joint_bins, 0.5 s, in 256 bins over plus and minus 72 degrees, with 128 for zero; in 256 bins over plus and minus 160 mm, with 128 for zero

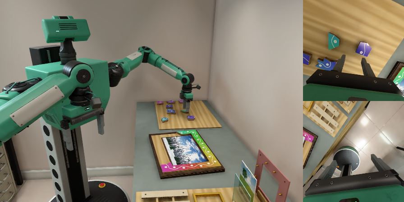R joints 85 49 -58 123 -77 115 -104, 447 -224 293, 0 -1 -100, 0 -100 1, 110. L joints 53 107 -74 107 94 -68 50, 343 655 74, 0 0 -100, 75 -66 0, 51. Torso joints 557. Base. Camera 981 -581 638, -57 75 -35, 80 60 -1

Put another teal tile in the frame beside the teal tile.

128 128 128 128 128 128 128 255 125 130 119 112 136 137 108 119 128 128 128 128
